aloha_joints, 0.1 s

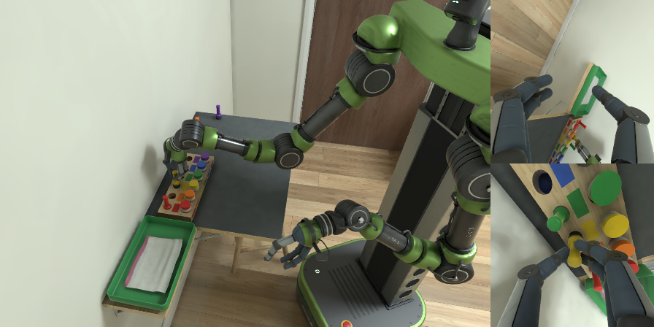R joints 12 32 83 -25 -77 -138, 702 -388 87, 15 1 -99, -58 81 -8, 5, tips 0 -10 145, 12 11 146, -12 13 147. L joints -28 -17 139 -41 -46 -146, 499 110 162, 71 0 -71, 71 0 71, 60, tips 0 39 145, 12 -38 146, -12 -38 147. Torso joints 506. Base. Camera 764 595 1045, -24 -69 -69, -95 33 0
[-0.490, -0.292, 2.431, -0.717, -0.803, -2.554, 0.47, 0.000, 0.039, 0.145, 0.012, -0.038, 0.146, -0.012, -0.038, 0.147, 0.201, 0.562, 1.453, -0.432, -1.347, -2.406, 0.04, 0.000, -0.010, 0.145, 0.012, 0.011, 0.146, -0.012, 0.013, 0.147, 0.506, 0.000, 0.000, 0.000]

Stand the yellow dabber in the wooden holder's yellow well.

[-0.491, -0.292, 2.431, -0.717, -0.803, -2.554, 0.48, 0.000, 0.039, 0.145, 0.012, -0.038, 0.146, -0.012, -0.038, 0.147, 0.201, 0.559, 1.448, -0.433, -1.341, -2.403, 0.00, 0.000, -0.003, 0.142, 0.012, 0.006, 0.144, -0.012, 0.005, 0.144, 0.506, 0.000, 0.000, 0.000]
